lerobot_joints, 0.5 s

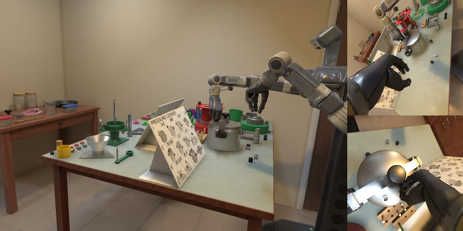R joints -7 94 -93 27 111 -90 -82, 590 18 174, 15 -31 -94, -41 84 -35, 10, tips 14 32 124, 24 56 126, 6 57 125, -10 41 66, -22 39 59. L joints 90 85 -53 101 116 -97 -33, 359 352 312, 0 0 -100, -62 79 0, 21, tips 15 -29 124, 24 -65 125, 6 -65 126, -10 -40 66, -22 -39 60. Torso joints 557. Base. Camera 369 1457 493, 32 -92 -21, -94 -33 4
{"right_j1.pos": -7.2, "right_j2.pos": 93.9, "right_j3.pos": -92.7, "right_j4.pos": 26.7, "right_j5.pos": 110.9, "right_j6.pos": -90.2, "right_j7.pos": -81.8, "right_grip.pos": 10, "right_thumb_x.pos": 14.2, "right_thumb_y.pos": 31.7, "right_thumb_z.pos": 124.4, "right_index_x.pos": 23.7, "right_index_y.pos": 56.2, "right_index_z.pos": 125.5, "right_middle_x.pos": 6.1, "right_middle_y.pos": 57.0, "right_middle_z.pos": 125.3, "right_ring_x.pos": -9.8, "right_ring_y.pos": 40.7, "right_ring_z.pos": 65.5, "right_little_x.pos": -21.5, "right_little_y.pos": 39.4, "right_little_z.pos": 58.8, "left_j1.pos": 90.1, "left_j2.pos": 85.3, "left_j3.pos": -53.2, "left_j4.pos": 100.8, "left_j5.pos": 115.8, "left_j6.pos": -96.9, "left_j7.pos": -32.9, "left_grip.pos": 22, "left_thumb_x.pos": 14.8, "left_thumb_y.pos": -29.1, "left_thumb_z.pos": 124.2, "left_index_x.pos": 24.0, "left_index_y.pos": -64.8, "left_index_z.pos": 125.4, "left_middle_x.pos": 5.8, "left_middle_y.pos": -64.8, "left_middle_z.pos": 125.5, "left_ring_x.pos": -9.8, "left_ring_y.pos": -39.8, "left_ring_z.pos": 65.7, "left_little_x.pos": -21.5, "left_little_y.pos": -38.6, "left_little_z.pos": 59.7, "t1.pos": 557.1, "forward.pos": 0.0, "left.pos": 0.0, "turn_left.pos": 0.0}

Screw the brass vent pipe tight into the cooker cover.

{"right_j1.pos": 2.1, "right_j2.pos": 97.0, "right_j3.pos": -98.9, "right_j4.pos": 45.2, "right_j5.pos": 106.1, "right_j6.pos": -72.4, "right_j7.pos": -16.3, "right_grip.pos": 0, "right_thumb_x.pos": 16.2, "right_thumb_y.pos": 41.1, "right_thumb_z.pos": 121.3, "right_index_x.pos": 22.7, "right_index_y.pos": 50.2, "right_index_z.pos": 123.5, "right_middle_x.pos": 6.1, "right_middle_y.pos": 52.0, "right_middle_z.pos": 123.3, "right_ring_x.pos": -9.7, "right_ring_y.pos": 40.7, "right_ring_z.pos": 60.3, "right_little_x.pos": -20.5, "right_little_y.pos": 40.4, "right_little_z.pos": 55.1, "left_j1.pos": 90.3, "left_j2.pos": 85.0, "left_j3.pos": -53.4, "left_j4.pos": 101.1, "left_j5.pos": 115.7, "left_j6.pos": -96.8, "left_j7.pos": -33.0, "left_grip.pos": 22, "left_thumb_x.pos": 14.7, "left_thumb_y.pos": -29.2, "left_thumb_z.pos": 124.3, "left_index_x.pos": 24.0, "left_index_y.pos": -64.8, "left_index_z.pos": 125.4, "left_middle_x.pos": 5.8, "left_middle_y.pos": -64.7, "left_middle_z.pos": 125.6, "left_ring_x.pos": -9.9, "left_ring_y.pos": -40.3, "left_ring_z.pos": 65.5, "left_little_x.pos": -21.1, "left_little_y.pos": -39.1, "left_little_z.pos": 59.4, "t1.pos": 559.1, "forward.pos": 0.0, "left.pos": 0.0, "turn_left.pos": 0.0}
